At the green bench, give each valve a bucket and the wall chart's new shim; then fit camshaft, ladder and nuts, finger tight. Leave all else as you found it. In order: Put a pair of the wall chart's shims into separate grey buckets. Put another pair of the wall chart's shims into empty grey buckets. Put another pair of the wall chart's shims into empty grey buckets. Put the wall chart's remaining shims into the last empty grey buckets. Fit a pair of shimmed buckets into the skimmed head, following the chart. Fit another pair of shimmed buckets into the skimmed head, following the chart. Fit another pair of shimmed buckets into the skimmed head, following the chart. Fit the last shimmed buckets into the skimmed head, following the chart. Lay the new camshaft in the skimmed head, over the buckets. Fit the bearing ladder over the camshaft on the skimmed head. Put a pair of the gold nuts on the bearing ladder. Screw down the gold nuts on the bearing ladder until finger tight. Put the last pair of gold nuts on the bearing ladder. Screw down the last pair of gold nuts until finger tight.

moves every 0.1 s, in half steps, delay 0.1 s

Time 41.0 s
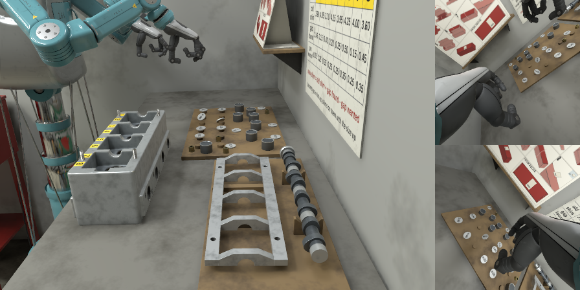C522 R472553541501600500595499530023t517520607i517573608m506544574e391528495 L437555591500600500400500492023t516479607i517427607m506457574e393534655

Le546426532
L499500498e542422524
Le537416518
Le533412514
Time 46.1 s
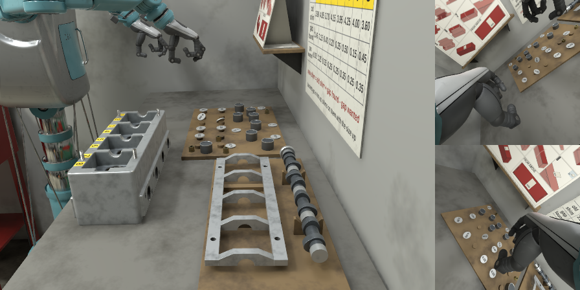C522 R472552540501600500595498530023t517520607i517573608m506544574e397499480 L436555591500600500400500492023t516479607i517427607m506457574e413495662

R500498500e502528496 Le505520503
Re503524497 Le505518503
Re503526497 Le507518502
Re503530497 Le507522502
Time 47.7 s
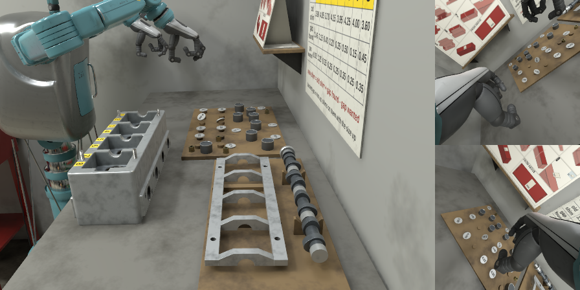C522 R472552541502600501595498530023t517520607i517573608m506544574e401522479 L436555591500600500400500492023t516479607i517427607m506457574e418511662

Re511530501 Le507524496
Re510524502 Le506518498
R500500500e507518502 Le504512499
Re507516502 L500502500e504512499
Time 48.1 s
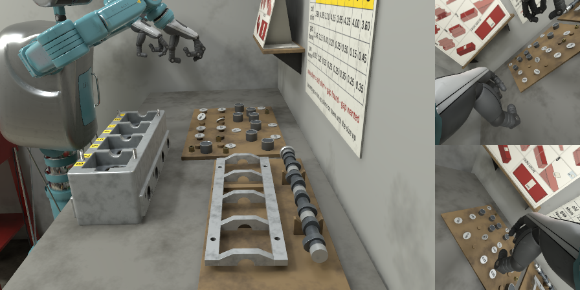C522 R472552541502600501595498531023t517520607i517573608m506544574e403528479 L437555591500600500400500492023t516479607i517427607m506457574e420516662

Re507514502 Le503510497
R500502500e506512500 Le503510497
R500502500e504510502 L500502500e503508500
hold
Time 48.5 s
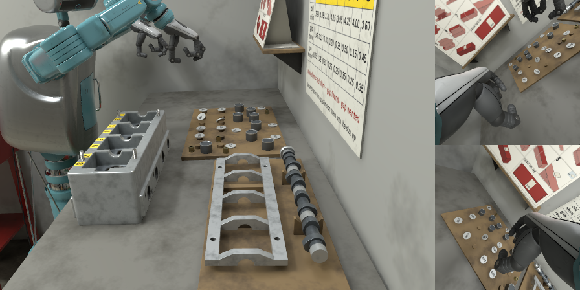C522 R472552541502600501595498530023t517520607i517573608m506544574e405531480 L436555591500600500400500492023t516479607i517427607m506457574e420518661

hold
hold
hold
hold
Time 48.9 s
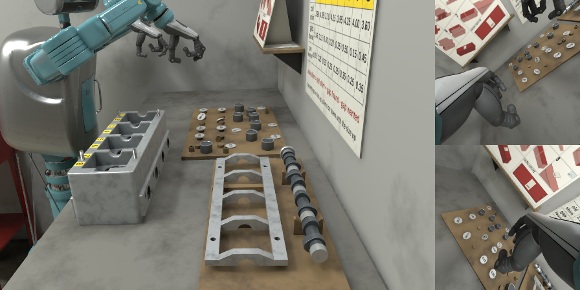C522 R472552541502600501595498530023t517520607i517573608m506544574e405531480 L436555591500600500400500492023t516479607i517427607m506457574e420518661

hold
hold
B500497501
B499489504
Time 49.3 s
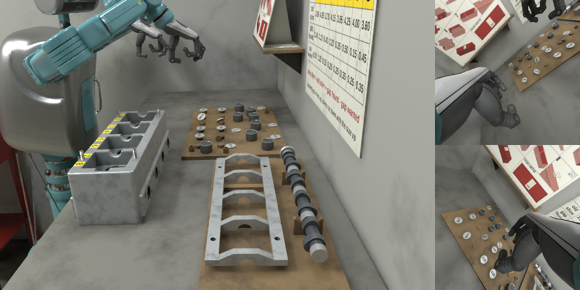C522 R472552541502600501595498530023t517520607i517573608m506544574e405531480 L436555591500600500400500492023t516479607i517427607m506457574e420518661

B498477507
B497464511
B497454514
B496447517
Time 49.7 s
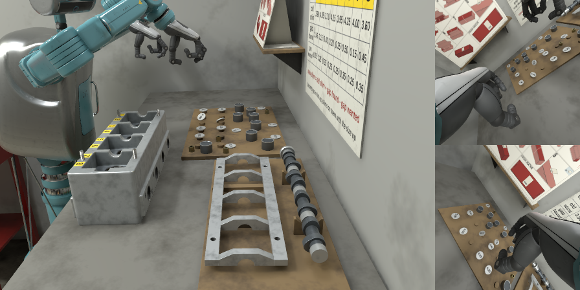C522 R473552532502600500594498533023t517520607i517573608m506544574e408531472 L437555582500600500401500489023t516479607i517427607m506457574e419518654

B496442519
B496439520
B496438520
B495440519
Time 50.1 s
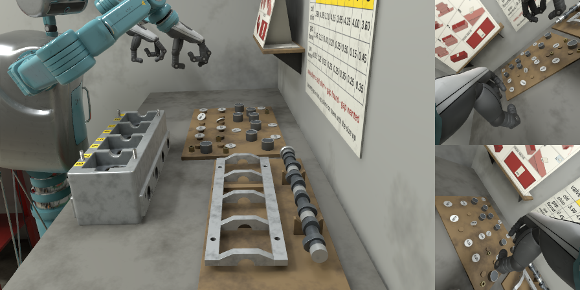C522 R477552514502600501592498539023t517520607i517573608m506544574e415531451 L438555562500600500401500483023t516479607i517427607m506457574e416518633

B496445518
B497451516
B497460513
B497471509
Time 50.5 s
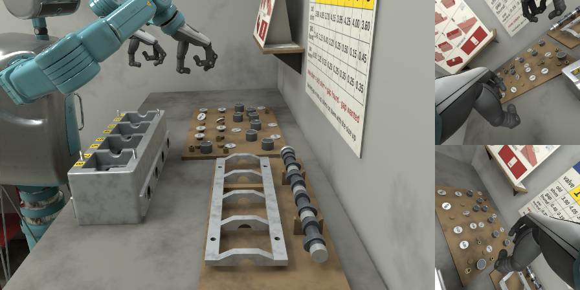C522 R482553498501600501590498543023t517520607i517573608m506544574e424531430 L440555543500600500402500478023t516479607i517427607m506457574e415518612

B498483506
hold
hold
hold
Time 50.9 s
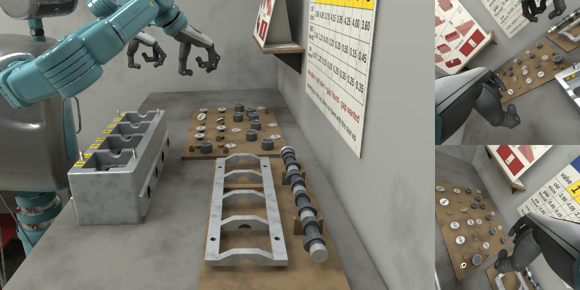C522 R483553494501600501589498545023t517520607i517573608m506544574e427531423 L441555539500600500403500476023t516479607i517427607m506457574e414518605

hold
hold
hold
R501502502 L501502502
R505510509500498500500 L509510511500502500500e496498514
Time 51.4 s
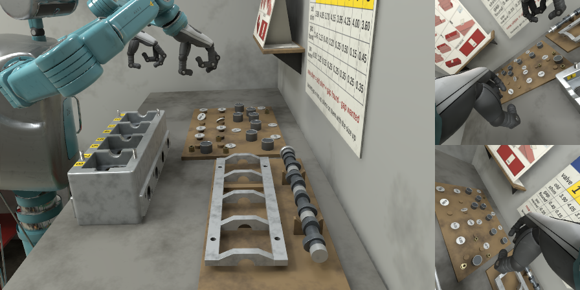C522 R483553494501600501589498545023t517520607i517573608m506544574e427531424 L441555539500600500403500477023t516479607i517427607m506457574e414518606

R513524518 L519522526500504500500e488490532
R522540531500496500500 L532538543500506500500e481488551
R528554542500492500500 L544550557499508498500e486510560
R532564549500490500500 L552556566500510497500e491532566
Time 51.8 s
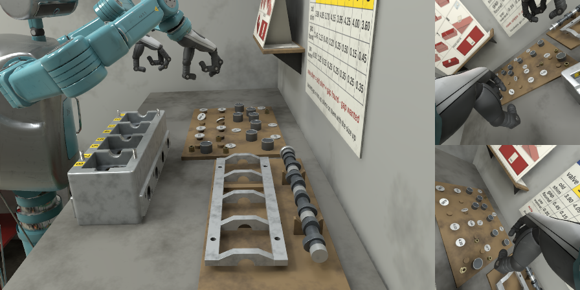C522 R486557498501600501589498546023t517520607i517573608m506544574e429532426 L445560544500600500402500479023t516479607i517427607m506457574e412517612

R536570554502490499500e517510517 L555562569500510497500e495552568
R539570554500490497500e533522538 L555562569499510498500e494564566
R539570554500492497500 L555562569500510500500
R537572555502492499500 L556564571502510499500
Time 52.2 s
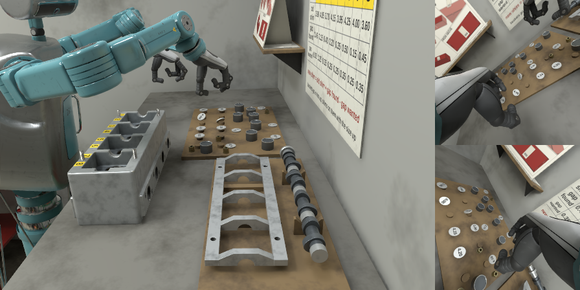C522 R493571509502600501585498553023t517520607i517573608m506544574e436536433 L456573558501600500401501486023t516479607i517427607m506457574e410527626

R537570555502490499500 L555564569500510497500
R537570555502490499500 L553562570500510497500
R536570554502490499500 L555562569500510497500
R533564548500492497500 L552558566500508497500
